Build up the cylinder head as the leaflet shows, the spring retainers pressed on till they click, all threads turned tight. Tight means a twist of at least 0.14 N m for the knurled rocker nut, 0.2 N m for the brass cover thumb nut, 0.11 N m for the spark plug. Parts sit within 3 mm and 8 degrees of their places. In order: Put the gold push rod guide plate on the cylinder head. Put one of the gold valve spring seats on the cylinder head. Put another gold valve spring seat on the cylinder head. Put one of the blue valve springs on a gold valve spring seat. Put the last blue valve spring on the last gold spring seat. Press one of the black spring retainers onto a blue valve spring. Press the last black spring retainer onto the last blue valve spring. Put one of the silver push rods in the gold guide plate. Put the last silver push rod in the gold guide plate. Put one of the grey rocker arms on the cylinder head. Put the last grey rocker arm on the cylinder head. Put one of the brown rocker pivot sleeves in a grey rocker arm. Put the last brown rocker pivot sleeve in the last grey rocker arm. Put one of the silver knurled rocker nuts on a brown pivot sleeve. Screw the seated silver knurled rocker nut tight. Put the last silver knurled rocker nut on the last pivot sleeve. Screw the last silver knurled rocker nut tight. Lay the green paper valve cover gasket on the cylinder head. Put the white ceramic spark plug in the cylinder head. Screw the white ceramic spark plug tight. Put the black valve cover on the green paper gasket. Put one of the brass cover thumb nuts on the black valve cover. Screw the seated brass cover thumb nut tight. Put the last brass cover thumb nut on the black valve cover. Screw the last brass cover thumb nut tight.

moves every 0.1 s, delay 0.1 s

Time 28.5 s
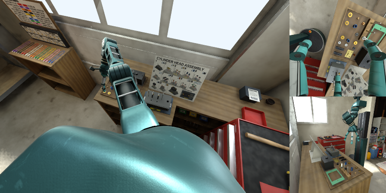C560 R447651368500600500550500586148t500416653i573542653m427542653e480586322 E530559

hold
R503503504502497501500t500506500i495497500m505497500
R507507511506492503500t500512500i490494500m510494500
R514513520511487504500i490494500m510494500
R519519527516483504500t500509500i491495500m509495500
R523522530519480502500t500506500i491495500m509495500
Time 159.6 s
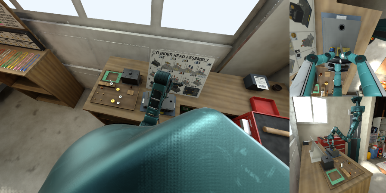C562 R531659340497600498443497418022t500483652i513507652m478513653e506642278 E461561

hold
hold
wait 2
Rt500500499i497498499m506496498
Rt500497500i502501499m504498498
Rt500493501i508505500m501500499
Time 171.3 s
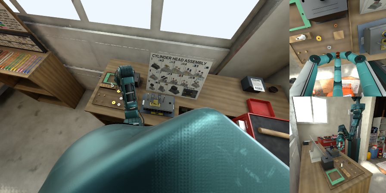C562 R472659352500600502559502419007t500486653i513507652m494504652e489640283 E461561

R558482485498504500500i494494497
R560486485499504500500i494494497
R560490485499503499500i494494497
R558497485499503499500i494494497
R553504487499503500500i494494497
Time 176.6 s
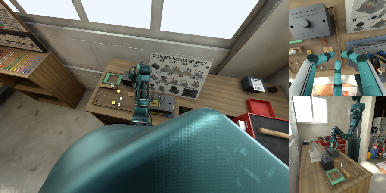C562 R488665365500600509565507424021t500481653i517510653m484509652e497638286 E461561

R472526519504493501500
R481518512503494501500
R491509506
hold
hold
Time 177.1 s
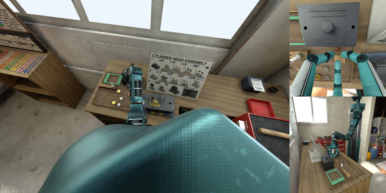C562 R476677373498599513573510433021t500481653i517510653m484509652e493636289 E461561

hold
hold
R500510500497499498500t500502499i498499500m502499500
R501521500495499496500t500505498i495497498m505497498
R500528500495500496500t500502500i498499500m501499501
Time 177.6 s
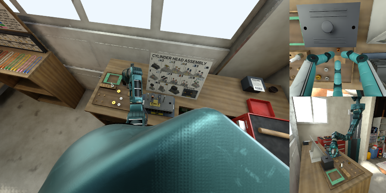C562 R476678373499599512574509433021t500481653i516510653m484509652e493636290 E461561

R500530500496500498500t500505498i494497497m505497498
R500527500498500499500t500509496i489493494m510494494
R501522500t500499501i501501501m499501501
R500514499t500496502m496502502
Rm491505506
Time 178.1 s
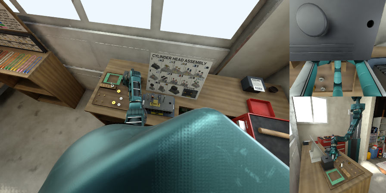C562 R476692373503600506574502433001t500490650i508504649m494504647e492634292 E461561

Rt500496501m489506506
Rt500499500m487507507
Rm485508508
Rm484509509
Rm482510510
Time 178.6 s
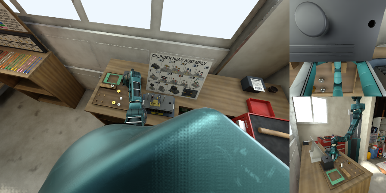C561 R476692374503600507574503433011t500483652i514508653m493504647e492635293 E461561

Rm481511510
R500506498m479512510
R500497497m478513510
R500486497m477513510
R500479499m490506504
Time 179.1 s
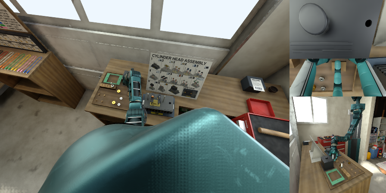C562 R476691373503600507574502433023t500483652i514508653m478513656e492635292 E461561

R500475501m508495497
R500484500m513492495
R500493499m512493495
hold
hold
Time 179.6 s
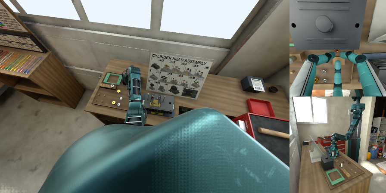C562 R476682373503600507574502433018t500483652i514508653m484509653e492634292 E461561

hold
R500507501502499500500t500499500i501501500m499501500
R501514501505499500500
R501518500505500500500
R500518500503500500500
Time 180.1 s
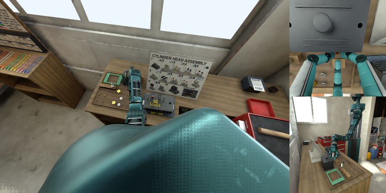C562 R476686374503599511575505434019t500482652i515509653m485509653e492635291 E461561

R499518500
R500516500
R500510500
R500504500
hold
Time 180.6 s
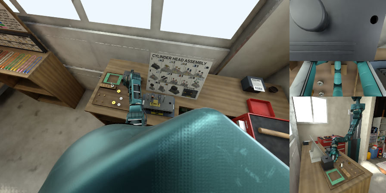C562 R476694373503599512575506434019t500482652i515509653m484509653e492636289 E461561

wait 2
Rt500505500i495497500m504497500
hold
Rt500505500m505497500
Rt500505500i495497500m505497500
Rt500501499i498499499m502499499
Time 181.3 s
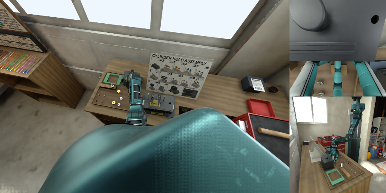C562 R476694374503599512575506434011t500486653i512507653m488507653e492636289 E461561

Rt500504497i494496496m505497496
R500494500t500505497i493496495m506496496
R500483500t500505498
R503472499501502500500i494497497
R507465496500505500500
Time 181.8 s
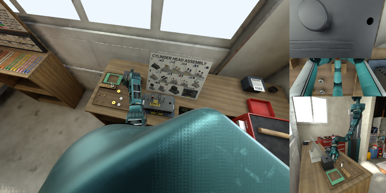C562 R476691373503599512575506434009t500487652i511506652m489506652e492636289 E461561

R516463490500511500500m505497497
R528465483500518500500
R538468478499523500500
R543468477499524500500
R545469477499522500500
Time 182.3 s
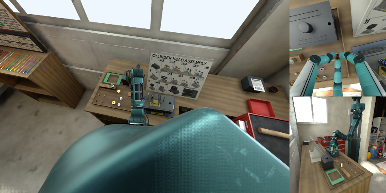C562 R487672367505599512557507418009t500487652i511506652m489506652e495639284 E461561

R548472475499519499500
R549476472499518499500
R549482468499519499500
R547488465500520500500
R544492463500520500500
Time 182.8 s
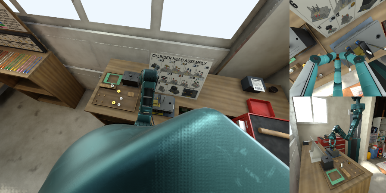C562 R512659353509599509524507403009t500487652i511506652m489506652e501642278 E461561

R537496467499518499500
R527499476499515499500
R516500486499510499500
hold
R501500499
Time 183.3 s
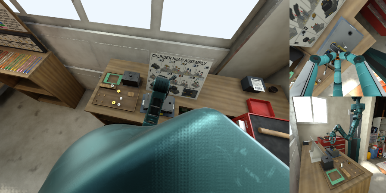C562 R528656339511599507495507400009t500487652i511506652m489506652e504644271 E461561

R500500500499500500500
hold
hold
hold
R499506501
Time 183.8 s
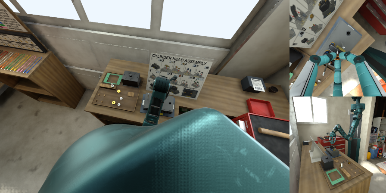C562 R529656338512599505494506400009t500487652i511506652m489506652e505644271 E461561

R498511501
R499514500
R500514500
R500513499
R500511500
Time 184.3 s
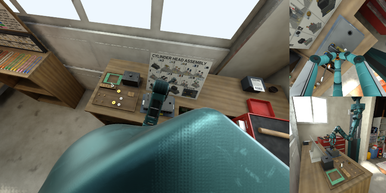C562 R529662338512599505494506400009t500487652i511506652m489506652e504645268 E461561

R500507500
hold
hold
Ri495496497m504497498
Ri495496497m504497498
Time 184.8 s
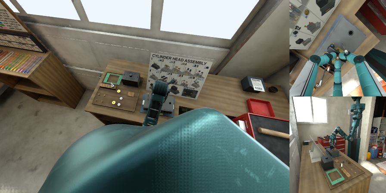C562 R528665338512599505494506400009t500487652i511506652m489506652e503646266 E461561

Ri495496497m504497498
Ri495496497m504497498
Rt500505497i495496497m504497498
Rt500504498i496497498m503497499
Rt500501499i499499499m501499499
Rt500499500i501500500m499500500
Rt500498500i501501500m499501500
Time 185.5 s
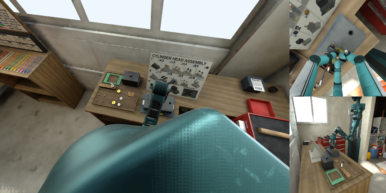C562 R528665338512599505494506400010t500486652i512507653m489507652e503646266 E461561

Rt500498500i502501500m498501500
Rt500497500i502501500m497502500
Rt500496500i504502500m496502500
Rt500497500m496503500
Ri502501500m496502500
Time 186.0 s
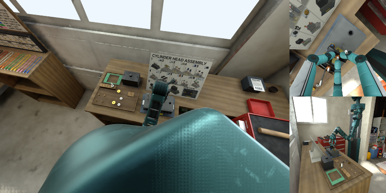C562 R528665338512599505494506400017t500482652i515508653m486508652e503646266 E461561

hold
R500498500m497502501
R500490500m498501501
R499481500m500500501
R495477500500498500500m501499500
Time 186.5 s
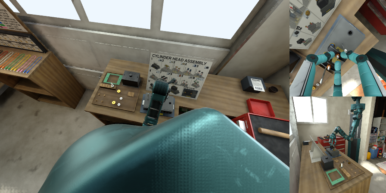C562 R529662338512599505494506400022t500481652i516509653m482510652e503646267 E461561

R489479500500495500500
R472484499499490501500
R455489499499486502500
R444495499499483502500
R440500500498483503500
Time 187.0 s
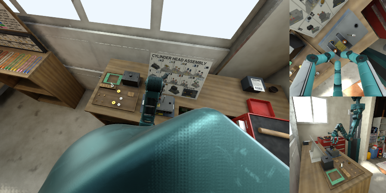C562 R514653338509599507511506401021t500481652i516509653m483510652e502644272 E461561

R441509503497482503500
R443519506497482503500
R447528511498484503500
R449533514498486503500
R449536517498488503500
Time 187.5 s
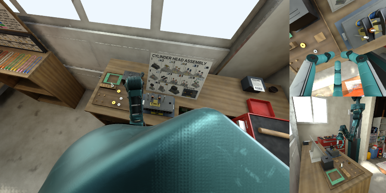C562 R484662341504600504540502408021t500481652i516509653m483510652e494645271 E461561

R448536520498490502500
R450537521498492502500
R455536520499494502500
R468533514500497502500
R482526508
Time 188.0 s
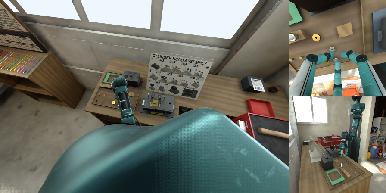C562 R459681350501600500554499416021t500481652i516509653m483510652e487643275 E461561

R493515503
hold
hold
R501500501
hold
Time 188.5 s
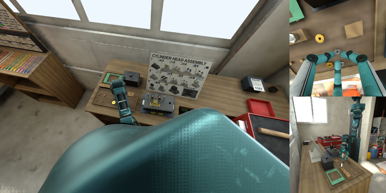C562 R456686352500600501554500416021t500481652i516509653m483510652e485643275 E461561

hold
hold
R500510499499500500500t500497500i503502500m498501500
R500519498t500495500i504503500m497502500
R500521499t500496500
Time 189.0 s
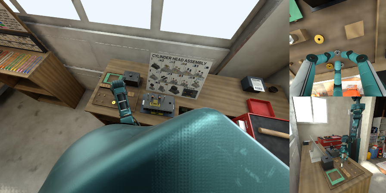C562 R456689352500600500554500416023t500480652i517510653m483510652e485643275 E461561

R499518500
R499511500
R500504499
hold
hold
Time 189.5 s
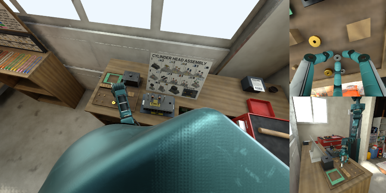C562 R456695352500600500554500416029t500477652i520511652m480511652e485643274 E461561

hold
Rt500505500i496498500m504498500
hold
Ri496497500
Rt500505500i496497500m504498500
Rt500505500i496497500m504498500
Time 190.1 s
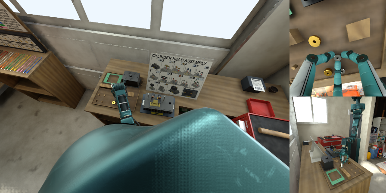C562 R456695352500600500554500416021t500482652i516509652m484509652e485643274 E461561

Rt500505500i496497500m504498500
R500501500t500501499i498499499m502499499
Rt500504497i494496496m506497496
R503495499
R508483498500498500500m505497497
R519469497500499500500i495497498
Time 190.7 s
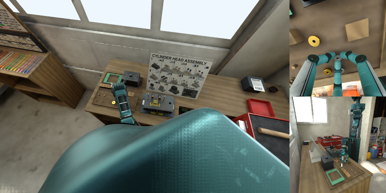C562 R457693351500600500554500416016t500484652i514508652m485508652e486643274 E461561

R532458494500502500500
R541452492500504500500
R545451490499504500500
R547452490499504500500
R548453491499504500500
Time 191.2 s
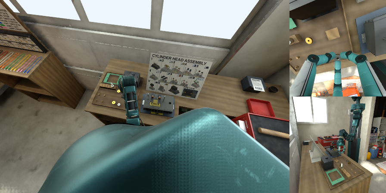C562 R475671347500600500551500414016t500484652i514508652m485509652e491644274 E461561

R551457491499504499500
R555463490499504499500
R559475489499503500500
R562489490499503500500
R554503492
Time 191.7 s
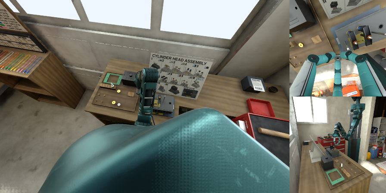C562 R503653342499600500545501411016t500484652i514508652m485509652e501641280 E461561

R536513494
R518514497500501499500
R506508499
hold
hold
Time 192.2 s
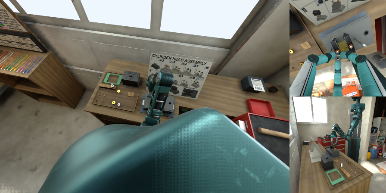C562 R517657340500600500543500410016t500484652i514508652m485509652e507642277 E461561

hold
hold
R499506501
R499511501
R499512500
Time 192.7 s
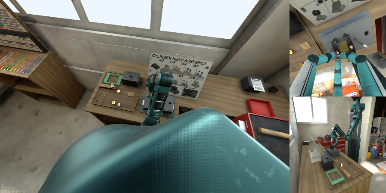C562 R517658340500600500543500410016t500484652i514508652m485509652e507642276 E461561

R500510500
R500506500
hold
hold
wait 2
Rt500502499i497498498m502498499
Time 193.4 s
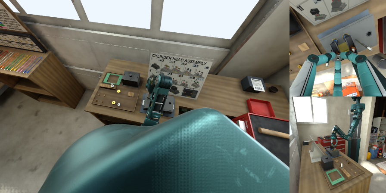C562 R517662340500600500544500410018t500483652i515509653m485509652e506643274 E461561

Rt500501500i499500500m500500501
Rt500499500i501501500m499501500
Rt500498500i502501500m498501500
Rt500497500i502501500
R500501500t500497500i502501500m497502500
Ri502501500m499501500
R500500500i502501500m499501500
R497500506t500499500i502501500
R492502516t500499500m499501500
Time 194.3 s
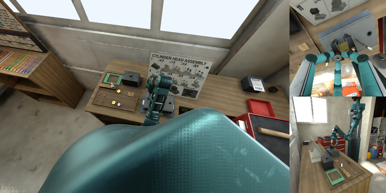C562 R517662340500600500543500410024t500480652i518510653m482510652e506643274 E461561

R488502509
R486501486
R498500471500500500500
R517501469i494497498
R528500490i491495497
